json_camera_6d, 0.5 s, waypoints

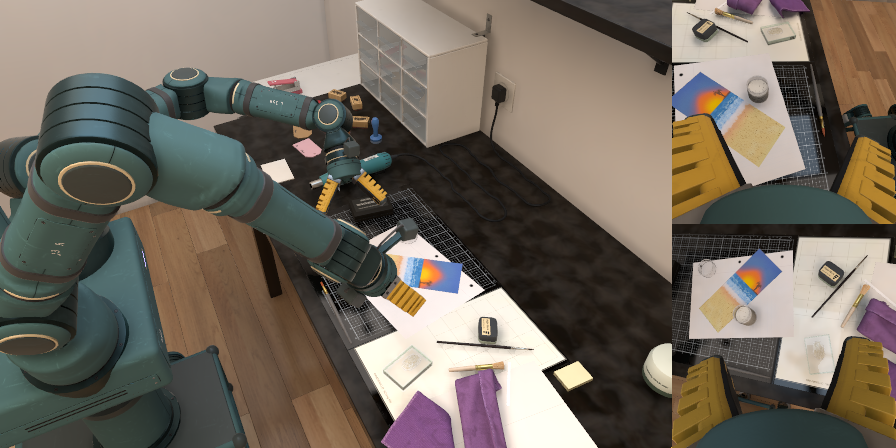R 90 98 895, 44 32 84, 65 53 -55, 78. L 34 -29 1117, 20 97 -13, -98 19 -7, 85. Camera 1631, -9 -75 -66
{"right": {"position": [0.090, 0.098, 0.895], "rotation": [0.617, -0.787, -0.026, 0.651, 0.528, -0.546], "gripper": 0.078}, "left": {"position": [0.034, -0.029, 1.117], "rotation": [0.046, -0.147, -0.988, -0.978, 0.194, -0.075], "gripper": 0.085}}

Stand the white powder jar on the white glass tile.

{"right": {"position": [0.088, 0.096, 0.998], "rotation": [0.554, -0.816, -0.167, 0.578, 0.521, -0.627], "gripper": 0.075}, "left": {"position": [0.033, -0.035, 1.123], "rotation": [0.039, -0.145, -0.989, -0.981, 0.181, -0.065], "gripper": 0.085}}
